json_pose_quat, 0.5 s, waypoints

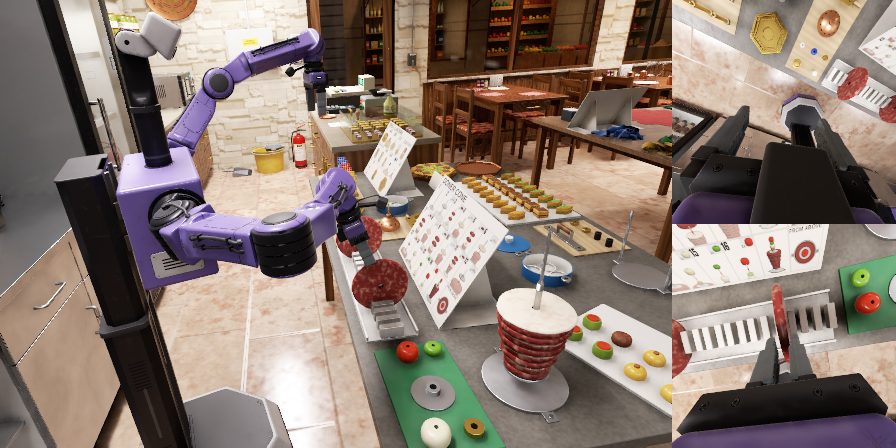R 486 -241 172, 33 -9 -94, -26 -97 0, 19. L 577 318 457, 0 0 -100, 0 -100 0, 94. Base. Camera 85 -1065 693, 33 85 -42, 92 -39 -6
{"right": {"position": [0.486, -0.241, 0.172], "rotation": [0.022, 0.976, -0.127, 0.174], "gripper": 0.019}, "left": {"position": [0.577, 0.318, 0.457], "rotation": [0.000, -1.000, 0.000, 0.000], "gripper": 0.094}, "base": [0.000, 0.000, 0.000]}

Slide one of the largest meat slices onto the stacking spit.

{"right": {"position": [0.496, -0.245, 0.142], "rotation": [0.028, 0.976, -0.124, 0.176]}, "left": {"position": [0.576, 0.318, 0.457]}, "base": [0.001, 0.000, -0.001]}
